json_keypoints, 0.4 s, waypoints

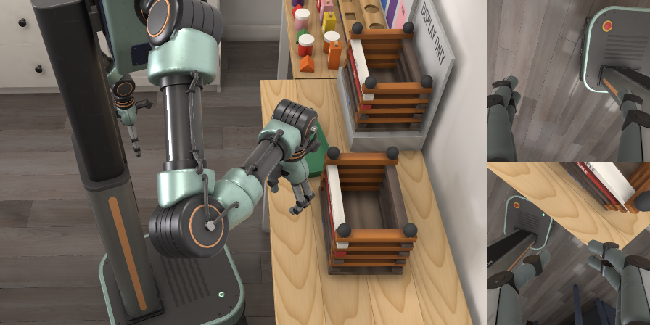R 242 -323 1029, 0 -1 -100, 38 -92 0, 50, tips 0 -34 146, 12 33 147, -12 33 147. L 0 300 677, 0 0 -100, 0 -100 0, 126, tips 0 75 145, 12 -74 147, -12 -74 147. Base. Camera -116 -985 2044, 23 59 -77, 93 -36 1
{"right": {"points": [242.2, -321.8, 1149.2, 228.5, -290.2, 1029.0, 255.2, -354.9, 1029.4], "thumb": [0.0, -34.0, 145.5], "index": [11.5, 32.9, 146.6], "middle": [-11.5, 33.1, 147.1]}, "left": {"points": [-0.4, 300.0, 797.3, -0.5, 227.1, 677.2, -0.5, 373.2, 677.4], "thumb": [0.0, 75.1, 145.4], "index": [11.5, -74.1, 146.5], "middle": [-11.5, -74.1, 146.5]}, "base": [0.0, 0.0, 0.000]}

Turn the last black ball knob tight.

{"done": true}
